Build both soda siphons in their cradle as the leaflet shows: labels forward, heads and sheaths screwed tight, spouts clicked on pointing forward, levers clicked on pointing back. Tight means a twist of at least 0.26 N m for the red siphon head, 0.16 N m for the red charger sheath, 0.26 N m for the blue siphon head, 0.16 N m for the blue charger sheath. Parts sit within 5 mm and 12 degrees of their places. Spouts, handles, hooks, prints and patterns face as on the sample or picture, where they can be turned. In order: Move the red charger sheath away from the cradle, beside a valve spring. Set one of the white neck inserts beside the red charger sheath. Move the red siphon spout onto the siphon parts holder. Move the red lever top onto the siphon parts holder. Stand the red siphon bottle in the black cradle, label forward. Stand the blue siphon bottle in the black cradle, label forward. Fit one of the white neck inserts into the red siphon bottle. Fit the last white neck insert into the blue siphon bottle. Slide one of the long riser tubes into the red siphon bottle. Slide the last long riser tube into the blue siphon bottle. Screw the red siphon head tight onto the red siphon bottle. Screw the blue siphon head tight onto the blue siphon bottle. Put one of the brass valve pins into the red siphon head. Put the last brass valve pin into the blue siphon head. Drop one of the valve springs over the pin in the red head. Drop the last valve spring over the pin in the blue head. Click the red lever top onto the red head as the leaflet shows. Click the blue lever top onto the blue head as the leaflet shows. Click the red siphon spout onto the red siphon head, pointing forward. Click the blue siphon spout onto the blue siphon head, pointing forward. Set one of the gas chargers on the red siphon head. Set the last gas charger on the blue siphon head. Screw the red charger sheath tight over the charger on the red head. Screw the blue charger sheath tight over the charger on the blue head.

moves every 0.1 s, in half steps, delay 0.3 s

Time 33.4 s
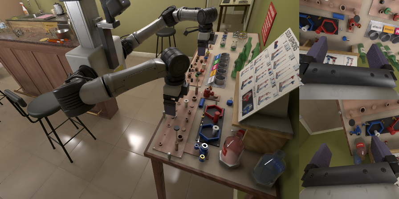C540 R512602369500600500541500591094e433569350 L563599472500600500541500591094e526566543

hold
B501500497
B503500488
B506500475
B509500462
B512501451
B515501442
B517502435
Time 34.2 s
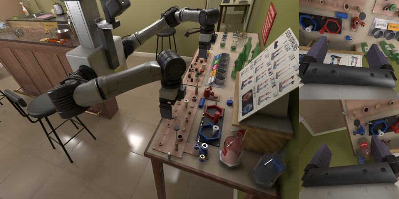C540 R506602361500600500547500588094e426569348 L564599461500600500547500588094e532566534

B519503429
B519504425
B519505424
B519506424
B518507428
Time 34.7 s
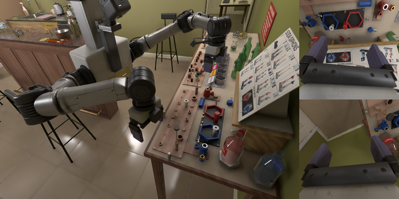C540 R484602339500600500566500576094e406569345 L563599424500600500565500576094e546566507

B516508433
B513508439
B511507447
B509505457
B507504468
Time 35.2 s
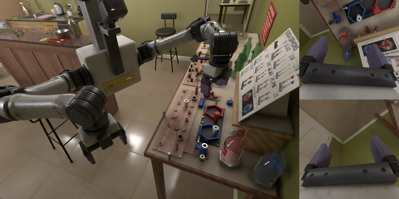C540 R453602323500600500584500555094e379569349 L552599382500600500583500555094e558566466

B504503481
hold
hold
hold
hold
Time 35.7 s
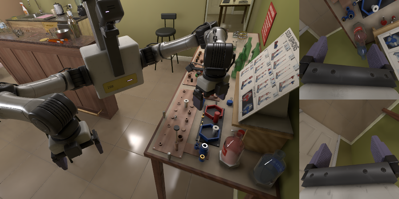C540 R437602319500600500590500544094e365569355 L543599366500600500590500544094e560566444

hold
L501500502500500500462
L504506505500498500500
L508514510500496500500
L514526521500492500500
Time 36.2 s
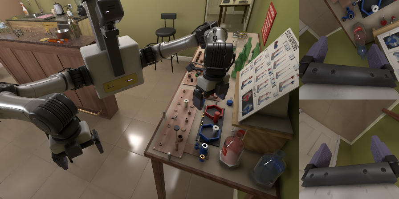C540 R438602319500600500590500544094e365569355 L543599366500600500590500544094e560566445

L520538533500486500500
L531552544500482500500
L538562552500478500500
L541570560500476500500e540530562
L542574563500474500500e537530567
